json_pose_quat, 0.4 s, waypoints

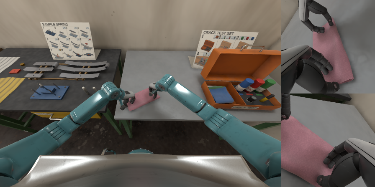R 514 -89 838, -13 -5 -99, 93 33 -13, 30, tips 15 24 124, 21 69 125, 4 69 125. L 441 79 839, -10 10 -99, -73 67 14, 30, tips 15 -24 124, 21 -70 126, 4 -69 125. Base. Head 0 54. Camera 125 0 1398, 58 0 -81, 0 -100 0
{"right": {"position": [0.514, -0.089, 0.838], "rotation": [0.038, -0.576, -0.814, 0.056], "gripper": 0.030, "thumb": [0.015, 0.024, 0.124], "index": [0.021, 0.069, 0.125], "middle": [0.004, 0.069, 0.125]}, "left": {"position": [0.441, 0.079, 0.839], "rotation": [0.025, 0.402, -0.913, -0.064], "gripper": 0.030, "thumb": [0.015, -0.024, 0.124], "index": [0.021, -0.070, 0.126], "middle": [0.004, -0.069, 0.125]}, "base": [0.000, 0.000, 0.000], "head": [0.001, 0.948]}

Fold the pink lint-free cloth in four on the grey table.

{"right": {"position": [0.529, -0.081, 0.837], "rotation": [0.033, -0.481, -0.874, 0.062], "gripper": 0.031, "index": [0.021, 0.072, 0.126]}, "left": {"position": [0.418, 0.065, 0.837], "rotation": [0.032, 0.495, -0.866, -0.063], "gripper": 0.031, "index": [0.021, -0.071, 0.126]}}
